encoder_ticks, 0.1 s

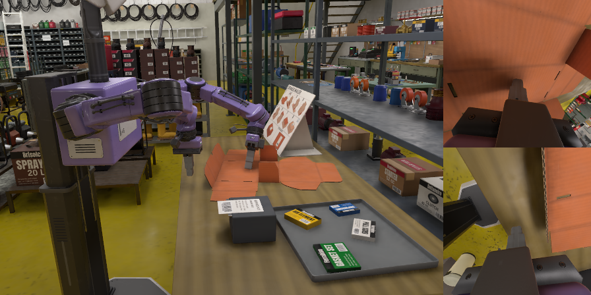R joints 105 25 71 124 -62 -85 36, 339 -17 54, 3 2 -100, 99 -10 3, 0. L joints 92 37 71 76 -33 -83 46, 548 139 16, -19 -39 -90, -8 -91 41, 0. Torso joints 681. Base. Camera 527 -1191 486, -6 96 -28, 100 5 -3
3248,2330,2859,3457,1339,1086,2463,0,3094,2465,2858,2914,1671,1107,2573,0,681,0,0,2048

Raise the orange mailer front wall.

3250,2367,2846,3491,1349,1078,2462,0,3080,2454,2853,2899,1672,1105,2567,0,681,0,0,2048
